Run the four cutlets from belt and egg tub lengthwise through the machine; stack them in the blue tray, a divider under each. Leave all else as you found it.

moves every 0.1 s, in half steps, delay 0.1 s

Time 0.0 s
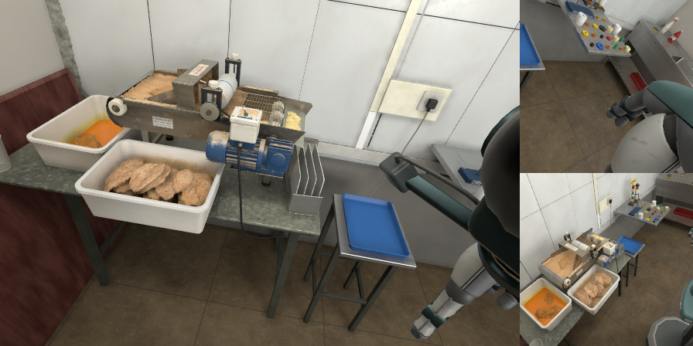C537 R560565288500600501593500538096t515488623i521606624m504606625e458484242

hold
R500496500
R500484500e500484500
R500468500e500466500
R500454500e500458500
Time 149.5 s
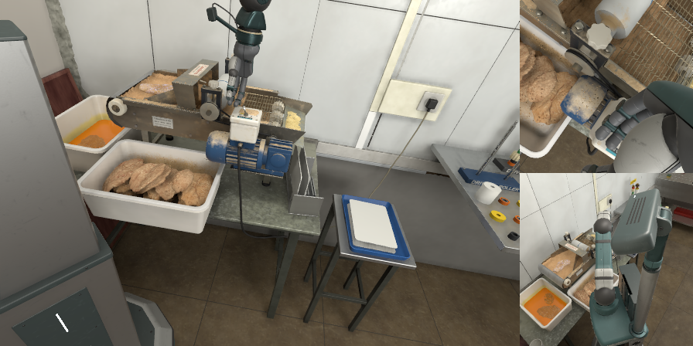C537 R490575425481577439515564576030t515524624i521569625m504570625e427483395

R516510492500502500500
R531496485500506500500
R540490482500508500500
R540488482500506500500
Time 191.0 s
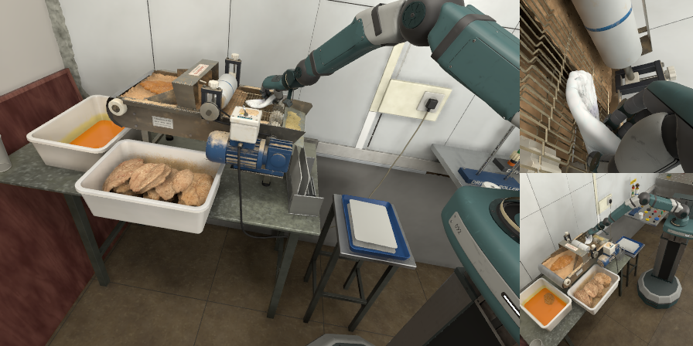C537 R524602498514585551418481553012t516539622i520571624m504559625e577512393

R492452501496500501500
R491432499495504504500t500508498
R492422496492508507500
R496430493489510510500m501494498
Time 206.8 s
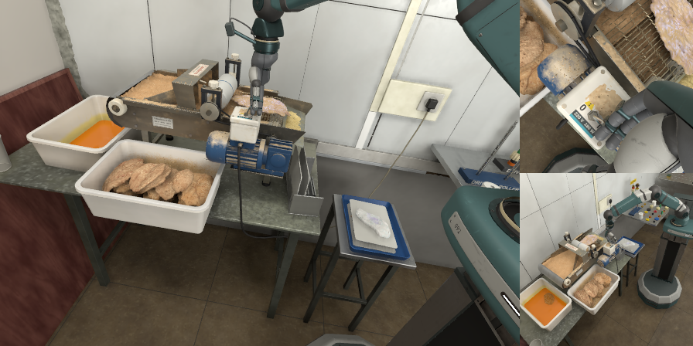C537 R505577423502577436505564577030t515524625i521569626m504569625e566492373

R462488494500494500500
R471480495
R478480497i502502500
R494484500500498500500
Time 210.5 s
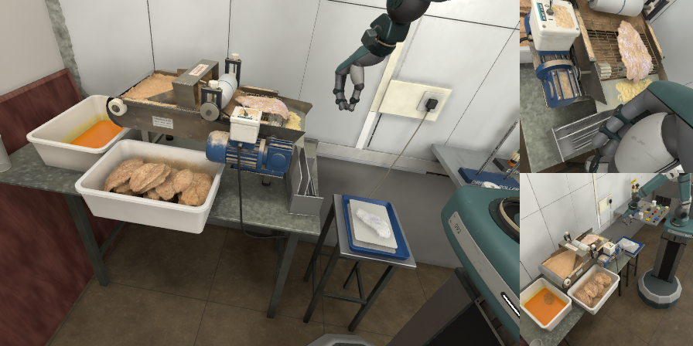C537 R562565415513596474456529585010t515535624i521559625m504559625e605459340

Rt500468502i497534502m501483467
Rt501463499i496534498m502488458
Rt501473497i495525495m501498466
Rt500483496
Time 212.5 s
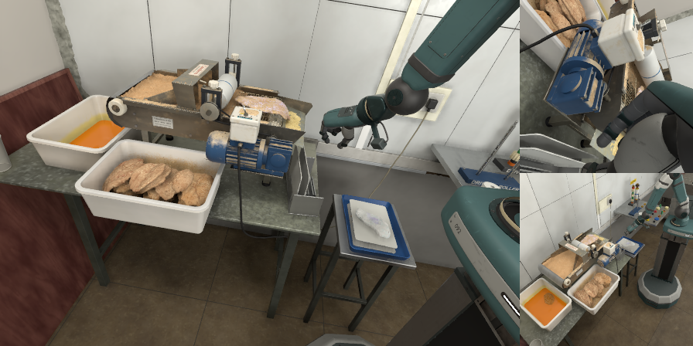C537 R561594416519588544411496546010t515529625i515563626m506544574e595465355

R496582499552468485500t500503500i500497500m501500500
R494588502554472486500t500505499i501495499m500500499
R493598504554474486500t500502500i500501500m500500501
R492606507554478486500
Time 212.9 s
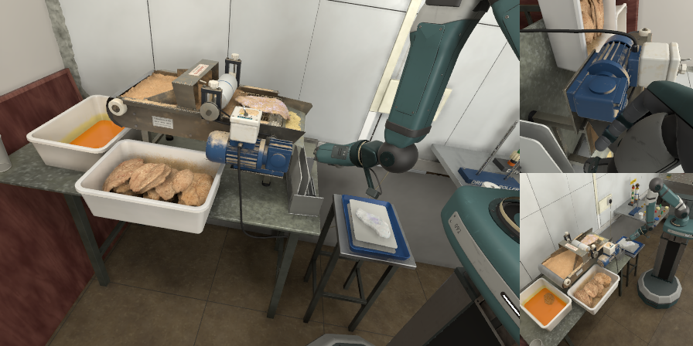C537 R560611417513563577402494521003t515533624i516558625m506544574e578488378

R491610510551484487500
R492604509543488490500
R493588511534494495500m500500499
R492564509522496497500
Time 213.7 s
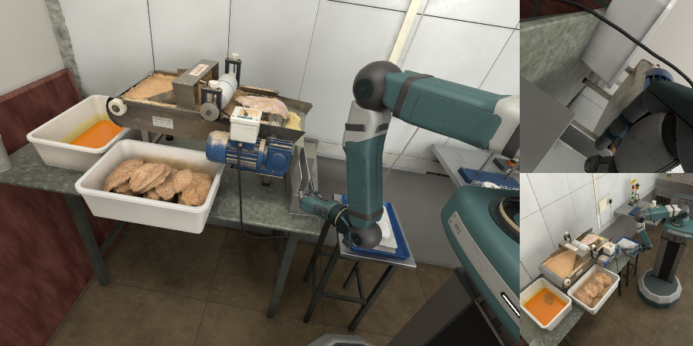C537 R557643421505517598400500505003t515534624i516559625m506544574e566546393

R500500500
hold
R499500504
R500500513500502500500
R501500523500504500500
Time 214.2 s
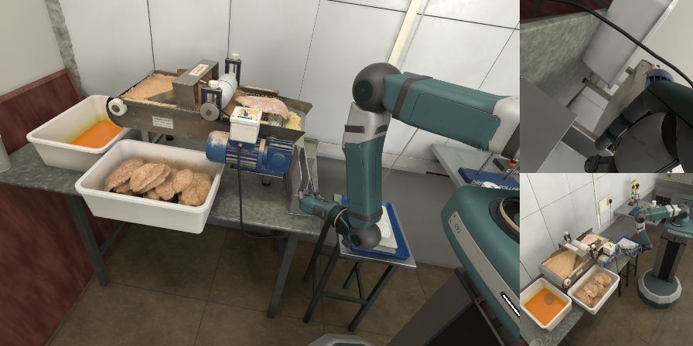C537 R557643421505517598400500505003t515534624i516559625m506544574e566546393

R501500529500504500500
R503500527500504500500
R505500521497504499500
R506500517
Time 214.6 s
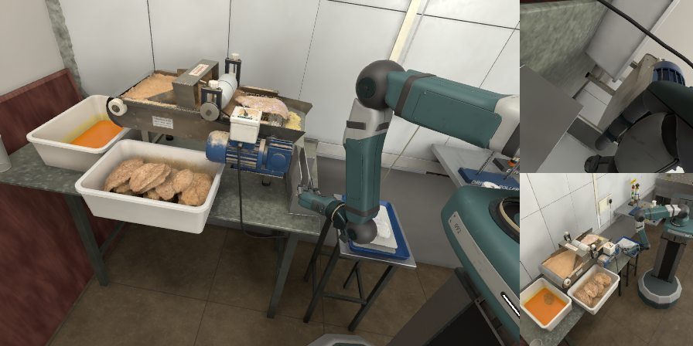C537 R557643427508517598400500508003t515534624i516559625m506544574e568545395

R505500515500504500500
R505500515
R506500511500502500500
R504498507
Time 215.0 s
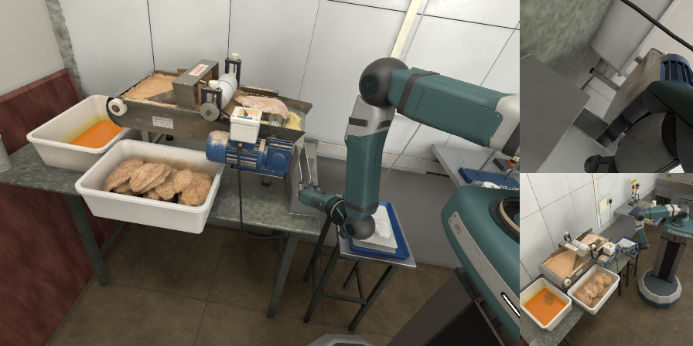C537 R558643430510518598401500511003t515534624i516559625m506544574e570544396

hold
R500500500500500500500
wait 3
Rt500504500i500495500
hold
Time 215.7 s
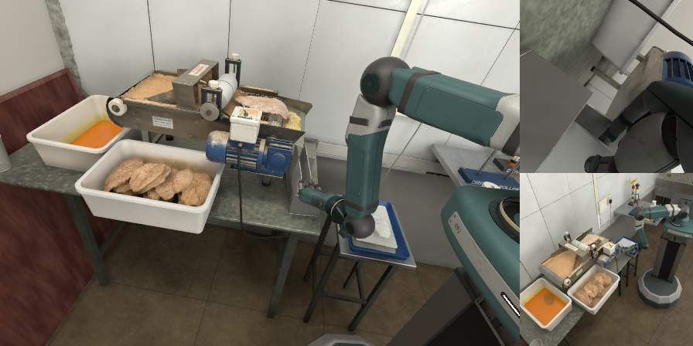C537 R559643431511518598401500511003t515534624i516559625m506544574e570543396

Rt500504500i500499500
Rt500504500i500501499
Rt500504500
Rt500504500i500501500
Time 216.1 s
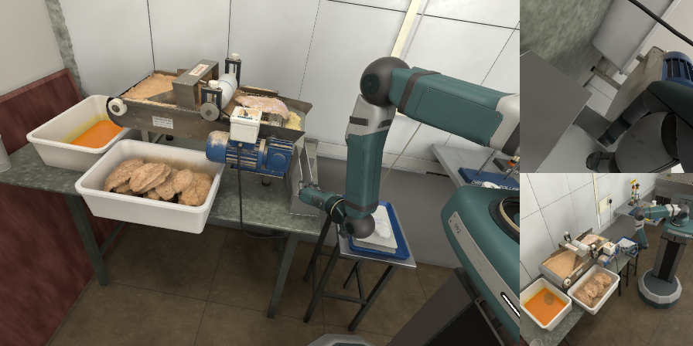C537 R559643431511518598401500511000t515539624i516558626m506544574e570543396

Rt500501499i500498499
Rt501510496i502488496m500500498
Rt502520491i504477491m500500497
Rt503527487i505473487m500500497
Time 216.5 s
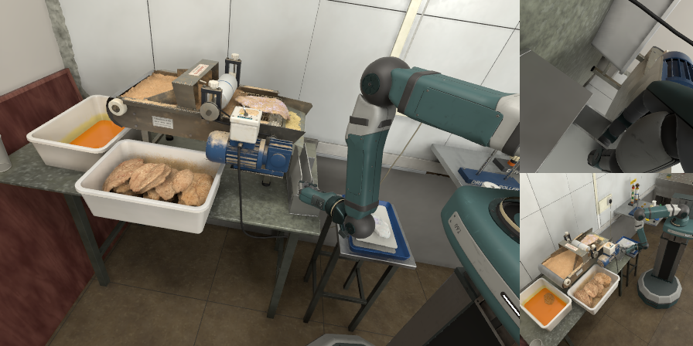C537 R559643431511518598401500511000t516542624i516556625m506544574e570543396

Rm500500497
Rm500500497
Rm500500497
Rm500500497
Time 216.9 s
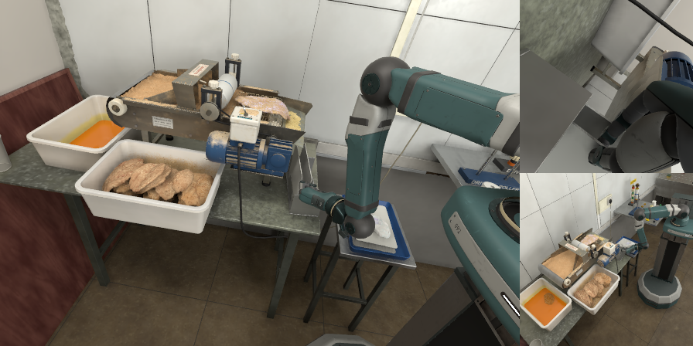C537 R559643431511518598401500511000t516543623i517555625m506544569e570543396

Rm500500497
R503498501
R503488501m500500497
R503476501
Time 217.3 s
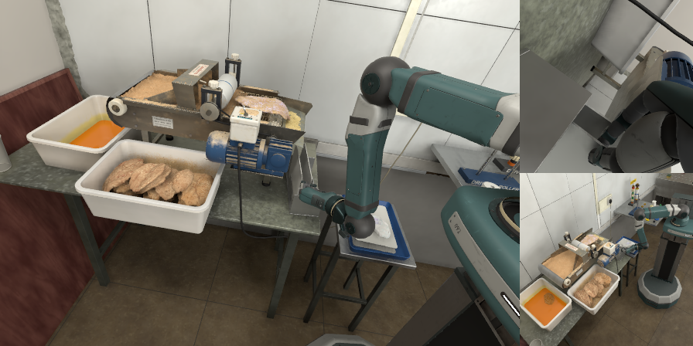C537 R559643431511518598401500511000t516543623i517555625m506544566e570543396

R504462501
R504450501m500501498
R504444501501500502500
R504440501
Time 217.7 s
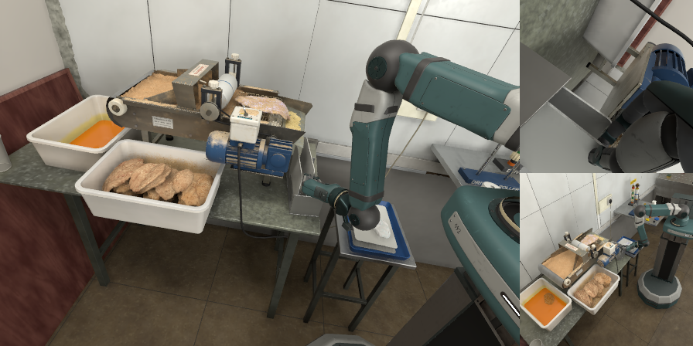C537 R559634431511518598401500512000t516543623i517555625m506545563e571535396

R504430501
R504420501502500499500
R506416500502502499500
R513422500501502497500
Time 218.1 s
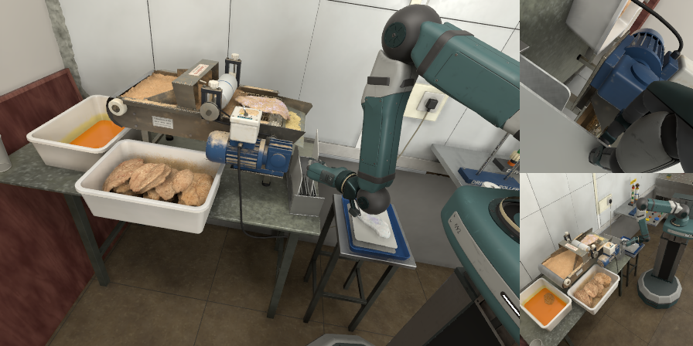C537 R560618431512518598401500512000t516543623i517555625m506545563e572520394

R537444496500506487500
R566470490499510477500
R592496486498512469500
R609514484496514463500
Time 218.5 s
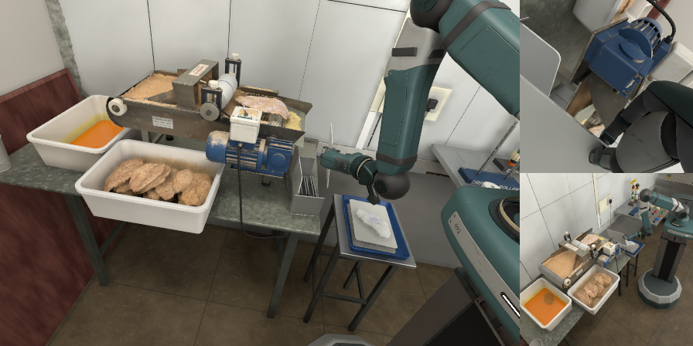C537 R570608429519517597402512517000t516543623i517555625m506545563e579505391

R615526484494516458500
R617536484493514454500
R605556486493508448500
R592578490493502441500t504525487
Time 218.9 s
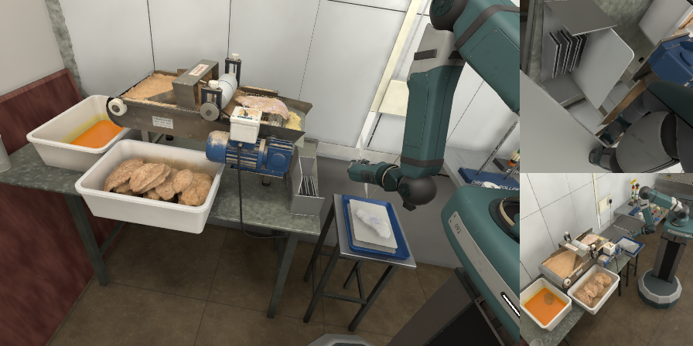C537 R594614425533513594413543525000t516543623i517555625m506545563e591506397

R574596494492494439500
R558606497493488441500
R548610499493484441500
R546612497491480442500
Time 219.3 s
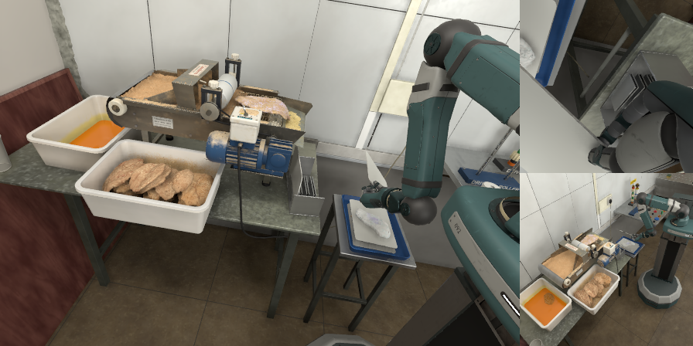C537 R609635424530503595439578517000t516543623i517555625m506545563e601524405

R543612496487480443500
R543608496485480448500
R541598490481484458500
R539584485476488468500
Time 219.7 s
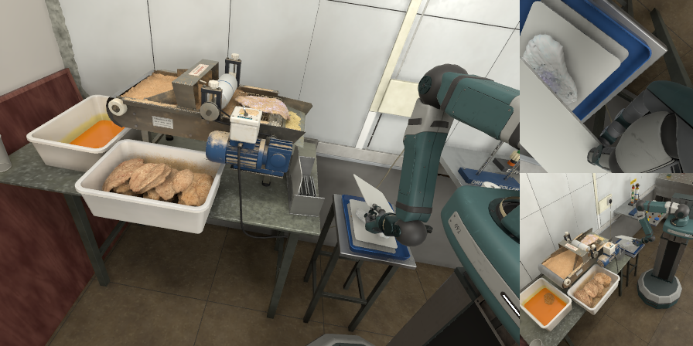C537 R617659424516502599474596502000t517543624i517555625m506545563e610546408

R532568481468494481500
R523556482462500494500
R514544491460502499500
R508536497460500499500
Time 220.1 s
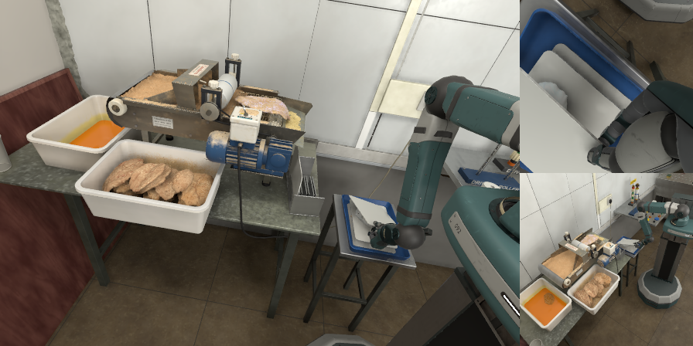C537 R623674420513524596486596478000t517543623i517555625m506545563e617551408

R504530501460500501500
R501526502463500502500
R501520502471500501500
R501514502481500500500
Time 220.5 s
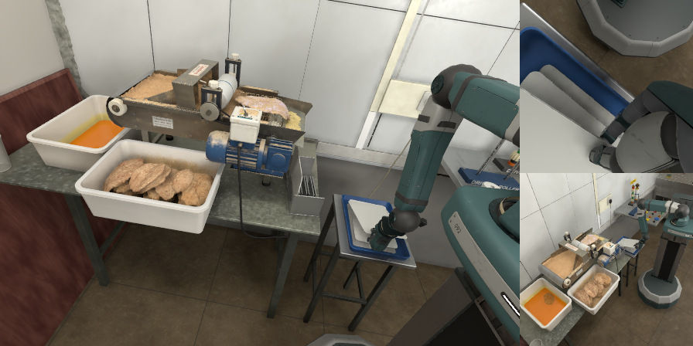C537 R623682420513549586485587453000t516544623i517555625m506545563e618545408

R501506502489500499500
hold
hold
R500500500500500500500t504523489i505473486
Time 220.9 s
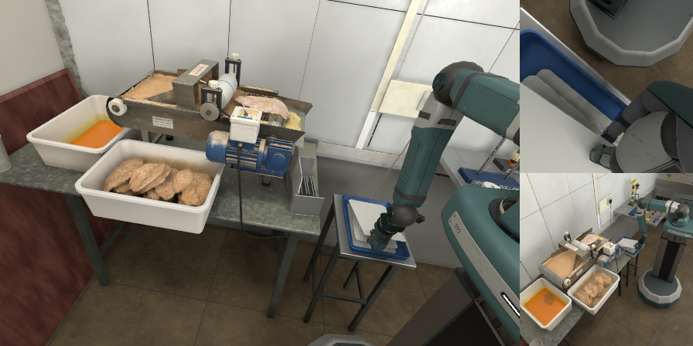C537 R623683420513555583485583447000t516545623i517556625m506545563e618543408

hold
R499500498
R497500499
hold
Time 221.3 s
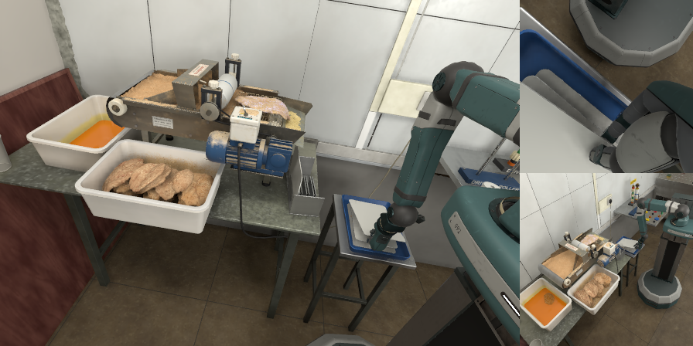C537 R623683420513555583485584447000t516545623i516556625m506545563e618543408

hold
hold
R494500502485498501500t502512495i502486494
R487500504473496501500t500499500i500499500
R483498506466494501500t500498500i500502500
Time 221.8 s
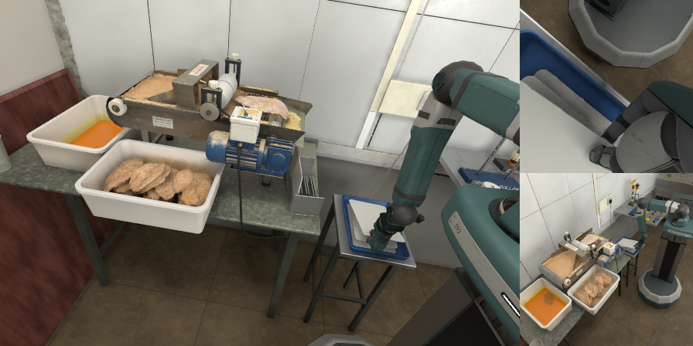C537 R623683420512558581486581444000t516545623i516556625m506545563e617542408

R483498506466494501500t500496500i500503499
R484500508466494501500t500487500i500509499m500500502
R484502508466496501500t500475501i500523499m500498506
R490504508468498500500t499471500i499524499m500499504
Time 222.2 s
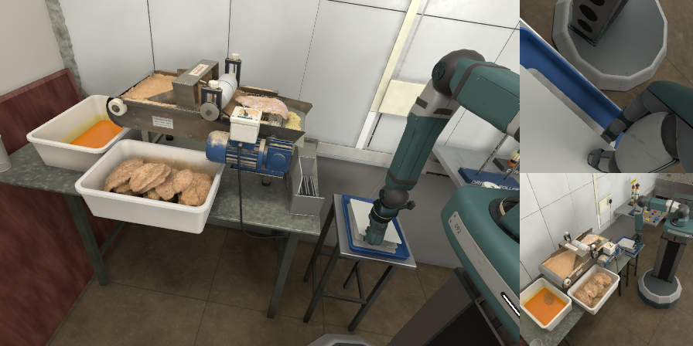C537 R619684420509576565488565425000t516539623i516562625m506545563e614537408

R496504506470498500500t499482501i499513500m500499508
R499504503481500500500t499493500i499501500
R500504500i500497501m500500506
R500504500498500501500
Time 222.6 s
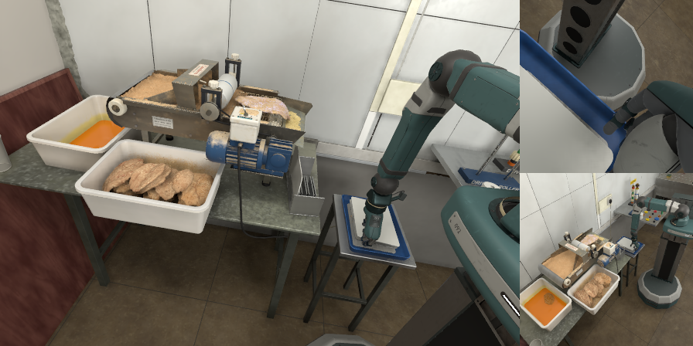C537 R617685421508587548489549414034t515514624i515582625m506543571e613538408

hold
R501500502
R501496504
R501486504502502499500
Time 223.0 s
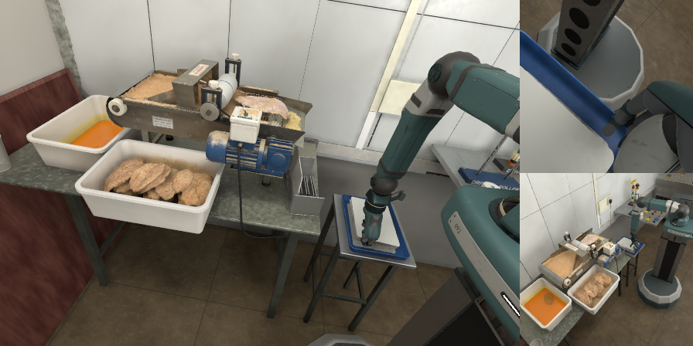C537 R617686421508588548489548413033t515514624i515580625m506544574e613539408

R499476504502506499500
R499458509504510499500
R500444513504514499500
R501436515504518499500
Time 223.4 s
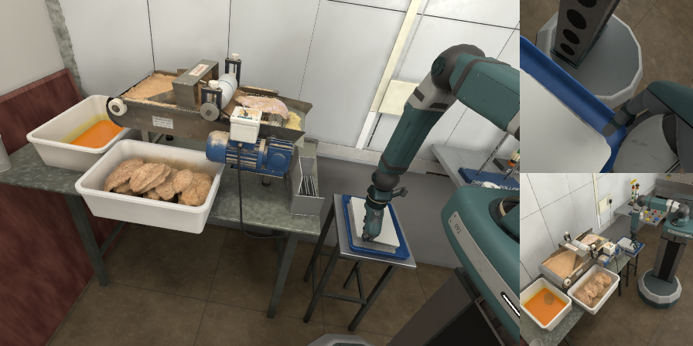C537 R618680422511587549486550414033t515514624i515580625m506544574e613533408

R500436513506522498500
R499436511508534497500
R499438509509548497500
R499442509511560496500
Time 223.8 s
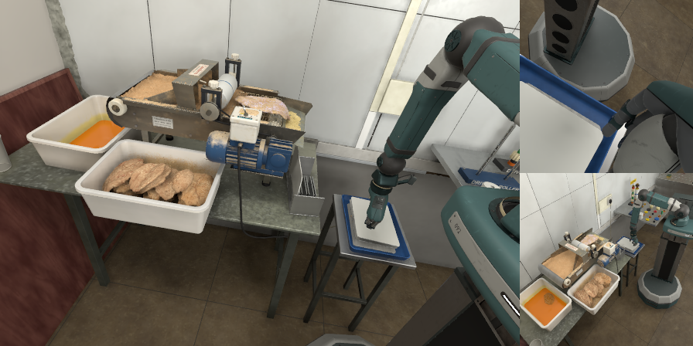C537 R618666425522584550472554421033t515514624i515580625m506544574e612520405

R498448507512568498500
R498454507513572500500
R498458507513572502500
R499460504511570502500
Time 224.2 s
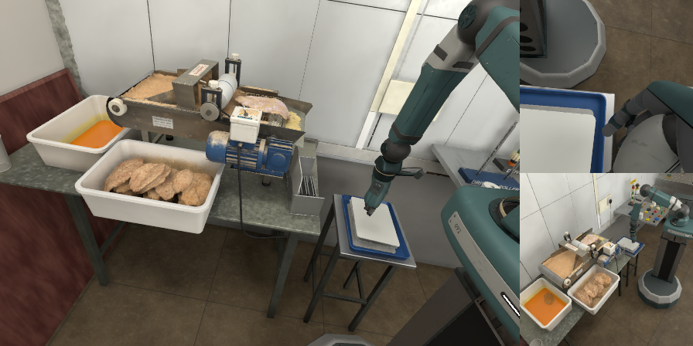C537 R619654427545579540440561448033t515514624i515580625m506544574e611509402

R501462504512570504500
R502464506513570506500
R503462508511570509500
R503462508511570509500
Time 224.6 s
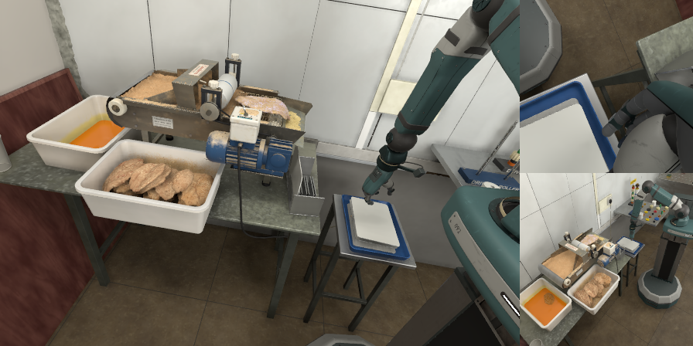C537 R619646427559578519421561492033t515514624i515580625m506544574e611502398

R504462505512570511500
R504464505510570511500
R504464505511566513500
R506470504510556511500
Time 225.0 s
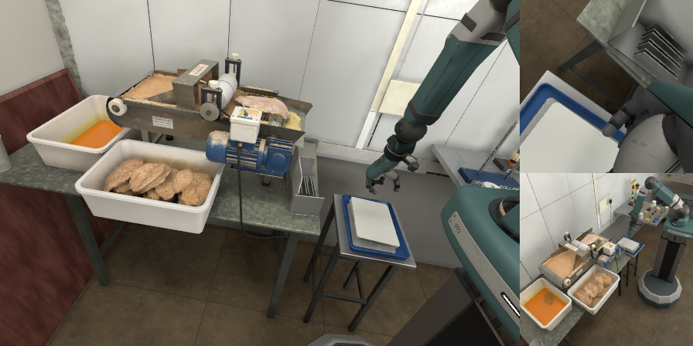C537 R620638427556583495425554539033t515514624i515580625m506544574e614495394

R506476504508546510500
R503484501504532507500
R503490501503518503500
R500496500501508502500
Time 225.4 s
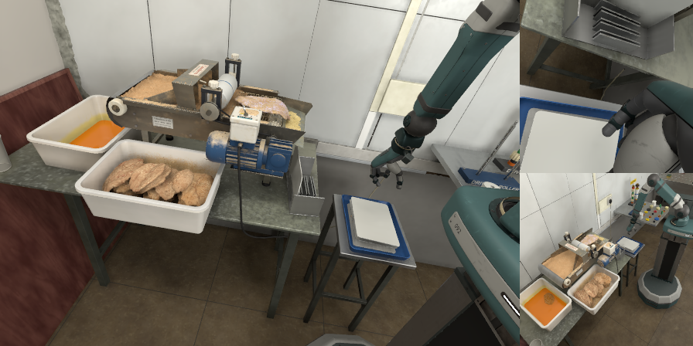C537 R620632428546587482440545566033t515514624i515580625m506544574e616490391

R500498500
hold
hold
R496490501502498499500t500494500i500506500
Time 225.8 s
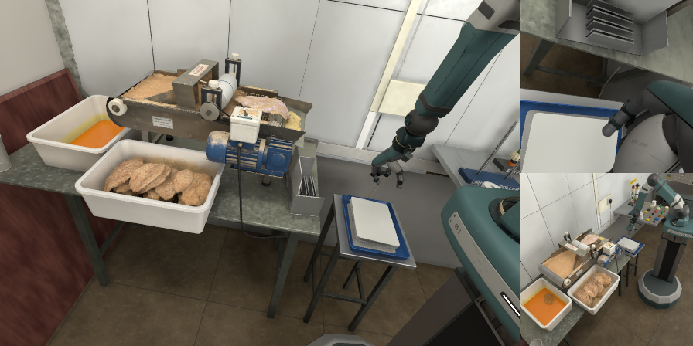C537 R620632428544587480442545568033t515514624i515580625m506544574e616490390

R490474501504498501500t500482500i500518500
R480450503506496500500t500477500i500523499
R470428504509494501500
R458406508511492501500t500491499
